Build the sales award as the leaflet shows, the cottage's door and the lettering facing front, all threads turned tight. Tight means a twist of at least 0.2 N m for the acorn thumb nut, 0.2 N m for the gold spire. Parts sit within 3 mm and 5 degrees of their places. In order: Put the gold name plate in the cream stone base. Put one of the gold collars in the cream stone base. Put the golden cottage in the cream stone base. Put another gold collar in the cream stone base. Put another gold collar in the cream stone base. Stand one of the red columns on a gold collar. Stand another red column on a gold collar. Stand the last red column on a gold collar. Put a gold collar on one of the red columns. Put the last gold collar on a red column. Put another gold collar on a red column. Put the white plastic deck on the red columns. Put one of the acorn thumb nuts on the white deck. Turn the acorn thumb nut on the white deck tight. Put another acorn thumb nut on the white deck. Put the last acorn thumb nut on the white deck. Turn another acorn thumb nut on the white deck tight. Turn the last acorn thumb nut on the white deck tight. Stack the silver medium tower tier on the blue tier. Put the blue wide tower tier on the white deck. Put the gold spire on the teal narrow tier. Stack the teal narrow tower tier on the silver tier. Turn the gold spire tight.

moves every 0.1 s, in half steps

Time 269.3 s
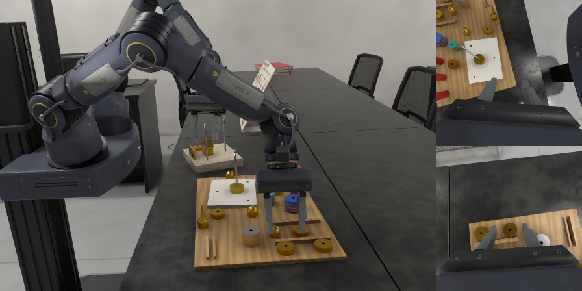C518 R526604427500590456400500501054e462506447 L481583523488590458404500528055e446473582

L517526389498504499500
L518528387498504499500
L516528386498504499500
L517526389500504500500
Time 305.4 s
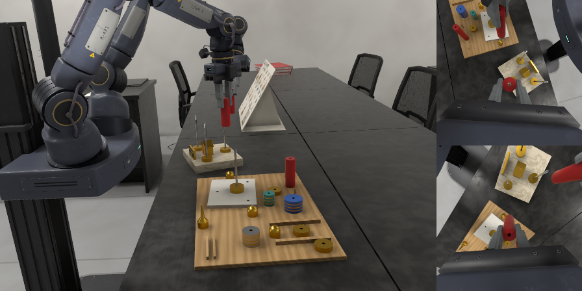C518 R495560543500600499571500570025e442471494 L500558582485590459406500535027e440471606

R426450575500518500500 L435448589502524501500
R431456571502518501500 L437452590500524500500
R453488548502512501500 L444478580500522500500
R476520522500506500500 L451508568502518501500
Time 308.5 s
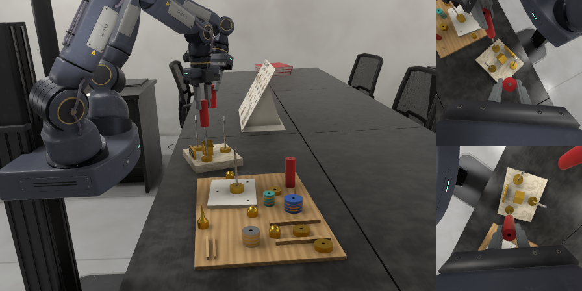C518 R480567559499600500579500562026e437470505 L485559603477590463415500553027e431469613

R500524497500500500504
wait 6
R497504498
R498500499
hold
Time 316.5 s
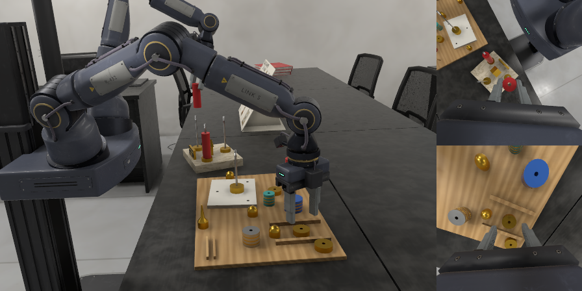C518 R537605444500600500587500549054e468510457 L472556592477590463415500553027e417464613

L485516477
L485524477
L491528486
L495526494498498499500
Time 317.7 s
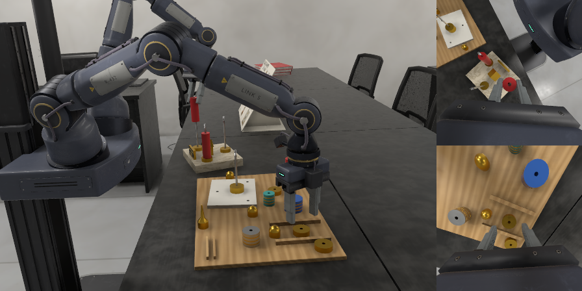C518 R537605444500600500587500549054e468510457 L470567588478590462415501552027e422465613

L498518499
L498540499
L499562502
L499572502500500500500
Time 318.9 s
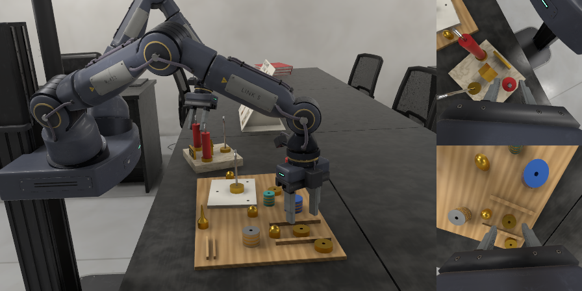C518 R537605444500600500587500549054e468510457 L470592588477590463415500552040e440473613

L500476500
L497452500
L497420500
L501400496
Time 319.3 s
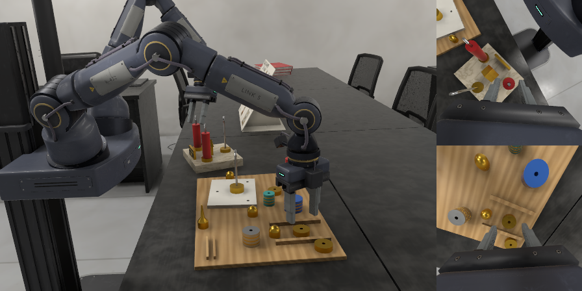C518 R537605444500600500587500549054e468510457 L470585588478590463415500552040e433469612

L518400479500494500500
L536420457500488500504
L558454433500484500500
L570492420500480500500
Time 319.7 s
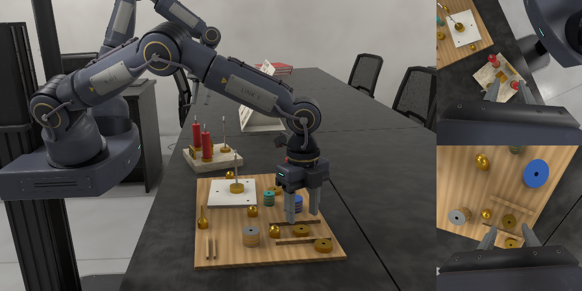C518 R537605444500600500587500549054e468510457 L475567582480590462412501547040e426466610

L574516415499478502500
L576522412500476500500
L576522412498478499500
L575522414498478499500
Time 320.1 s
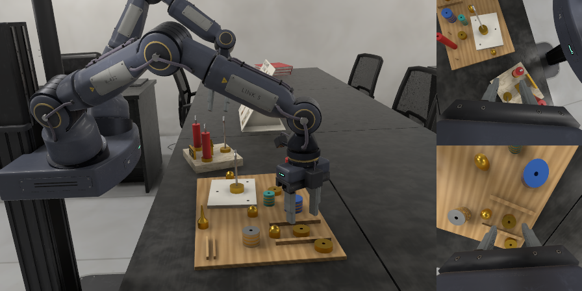C518 R537605444500600500587500550054e468510457 L493570562486590459405500532044e440470601

L577522415498476499500
L576520416500476497500
L576520416500478497500
L577522415500478500500
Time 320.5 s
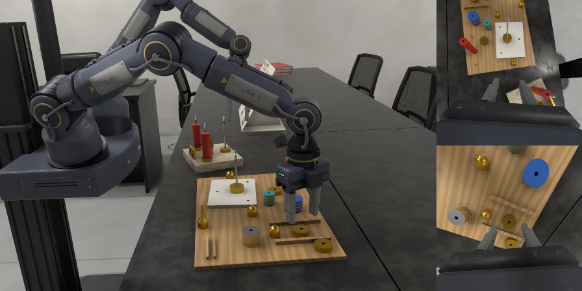C518 R537605444500600500587500549054e468510457 L509575545493590457401500516044e451477590

L577524415500476500500
L577522415498476499500
L577520418500478497500
L578522416500478497500
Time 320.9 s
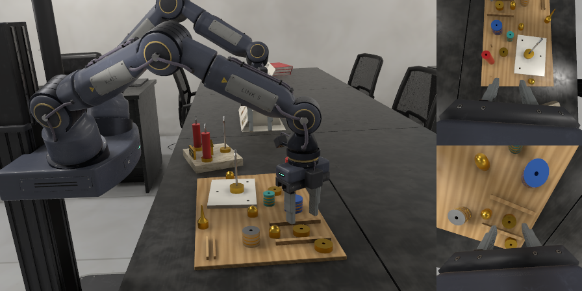C518 R537605444500600500587500549054e468510457 L525579527499590456400499500044e461487577

L576522416500478497500
L571520423498478499500
L557518438498482499500
L541518458498486499500
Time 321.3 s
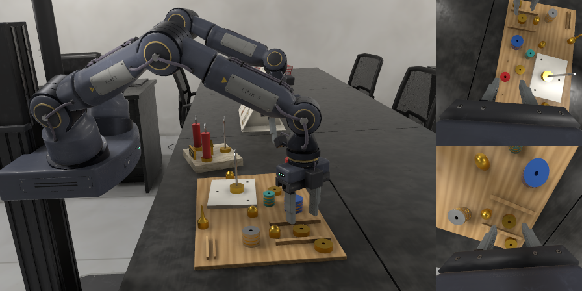C518 R537605444500600500587500549054e468510457 L539584511506590457401499486044e468502564

L519510481
hold
hold
hold
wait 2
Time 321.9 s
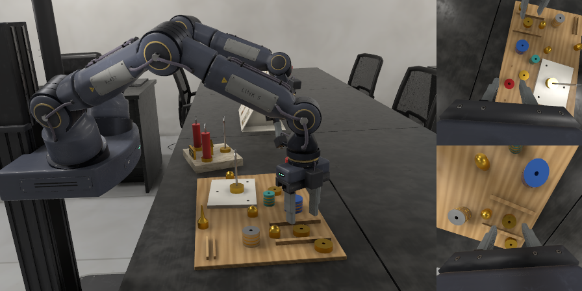C518 R537605444500600500587500549054e468510457 L542585509507590456401500483044e469505562

hold
L499498504
hold
L499498504
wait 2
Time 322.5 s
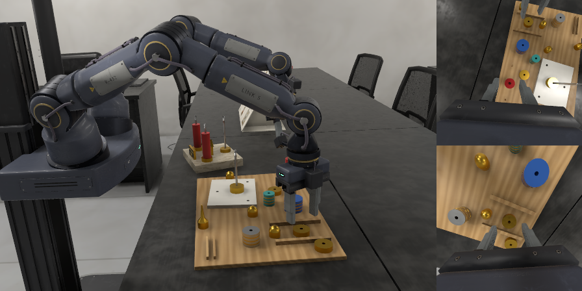C518 R537605444500600500587500549054e468510457 L542585509507590456401500483044e469505562

R498516503 L498514503
R496536505 L496530502
R496546505498502499500 L495546504
R498540503 L495550504
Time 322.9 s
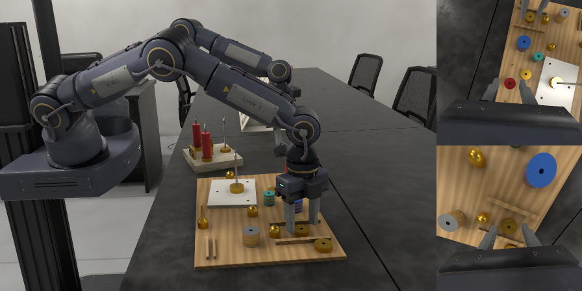C518 R537612445500600500587500549054e470513457 L542592509507590457401500483044e470508562

R498524503 L495546504501500498500
L497536500
L497518500
L499506502500500500500
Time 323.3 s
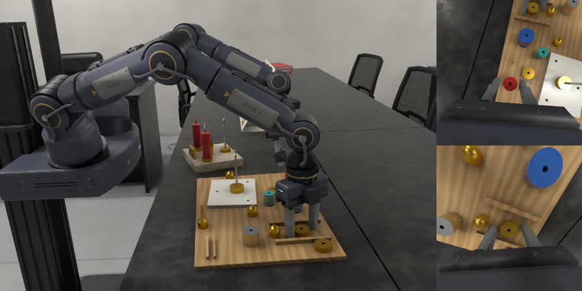C518 R537615445500600500587500549054e470515457 L541599509508590457401500483044e471511561

hold
R497498500500500500493 L498498503500500500493
hold
hold
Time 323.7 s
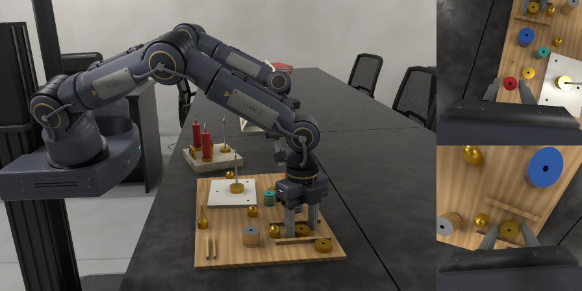C518 R537615445500600500587500549047e470515457 L541599509508590457401500483037e471511561

R498498503
R498498503500500500493 L499498502500500500493
hold
R499498502500500500493 L497498500500500500493
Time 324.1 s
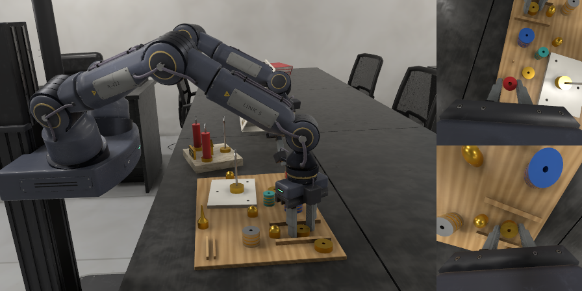C518 R537615445500600500587500549036e470515457 L542599509507590457401500483028e471512561

hold
R497498500500500500493
hold
L499498502500500500493
L498498503500500500504
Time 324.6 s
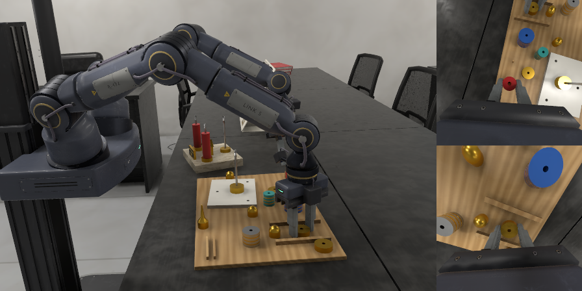C518 R537615445500600500587500549035e470515457 L541599509507590457401500483027e471512561

hold
hold
L499498502
hold
hold
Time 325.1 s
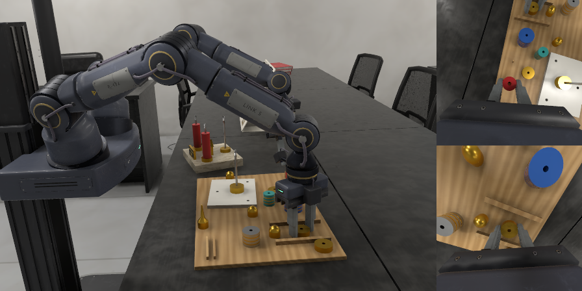C518 R537615445500600500587500549035e470515457 L542599509507590457401500483027e471512561

hold
R496478509 L499478502
R490458520 L495456506500502500500
R476438547e479440512 L482438529498508499500
R462434569 L466440554498514499500
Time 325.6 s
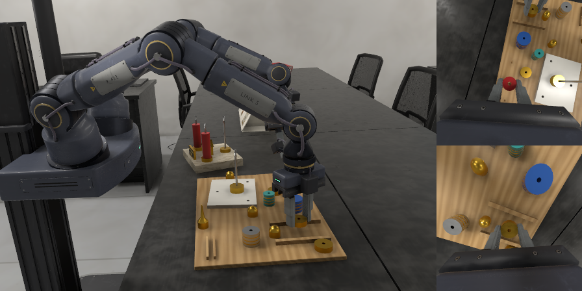C518 R535608449500600500587500549035e468508458 L540592511506590457401500485027e470506563

R456430582 L454442578500520500500
R454428588 L447444590500526500500
R453432585 L443448595500526500500
R453434585499502502500 L442448594502526501500
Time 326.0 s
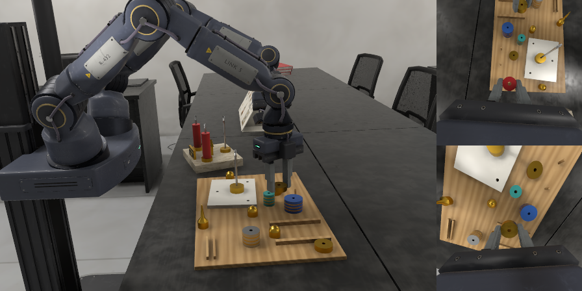C518 R526594466501600500587500549035e460491465 L530581528500590456400501501027e464492576

R455432586 L442448597502526501500
R455430586 L443448595500528503500
R455430586 L442448597499528502500
R453432585502502501500 L443446595500526500500
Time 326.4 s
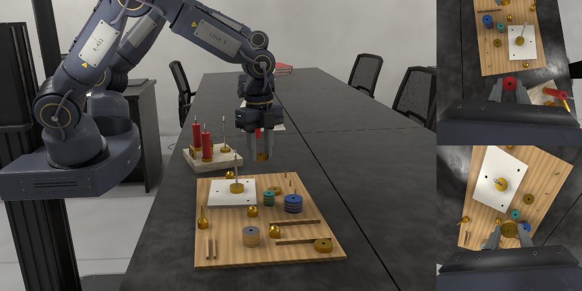C518 R518582481500600499588500548035e451479472 L521572545493590457402500518027e456481589

R453432585 L442446597502526501500
R457436580 L445448593502526501500
R465446566500500500500 L445448596502526501500
R472460549 L442448597500526500500
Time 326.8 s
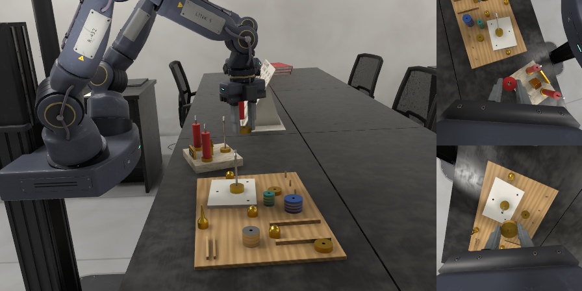C518 R508568499500600500588500547035e443472477 L508560567484590460407501537027e446474600

R485478524 L445450593499526502500
R494492508 L449458587500524503500
L467488560502518501500
L480518530
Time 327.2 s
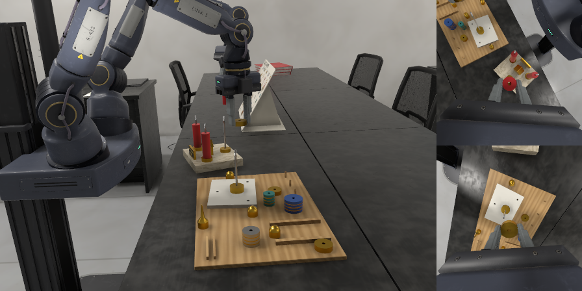C518 R506565502500600500588500547035e441471478 L498552583478590462414501552027e438470607

L491526509
hold
L498500499
hold
hold
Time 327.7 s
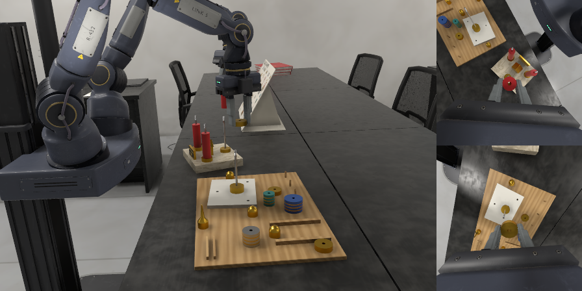C518 R507565502500600500588500547035e441471478 L497556584477590463415500553027e439471608

hold
hold
hold
hold
hold
hold
hold
hold
L498498496
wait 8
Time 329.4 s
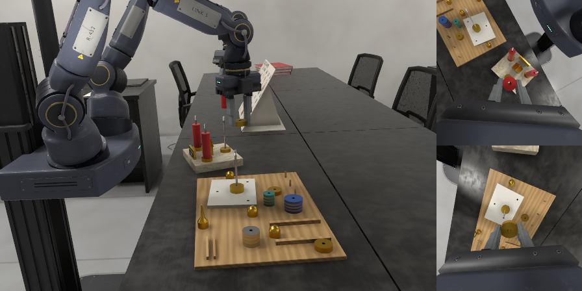C518 R507565502500600500588500547035e441471478 L497556584477590463415500553027e439471607

L491508489
L485518477
L485526477501500498500
L491528489
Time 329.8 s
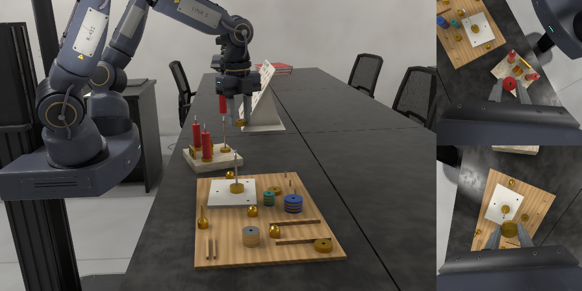C518 R507565502500600500588500547035e441471478 L495560580478590463415500553027e438471607

L495524496
L498522499
L498518499
L497518500
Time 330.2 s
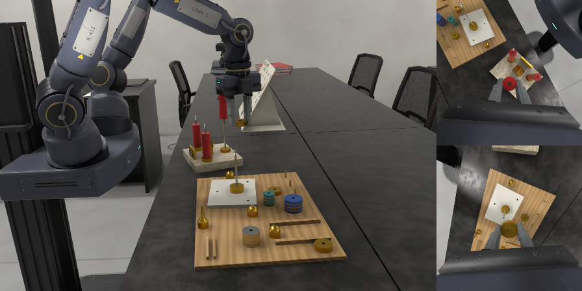C518 R507565502500600500588500547035e441471478 L495564580478590463415500552027e440472607

L497518500
L498516499
hold
hold
hold
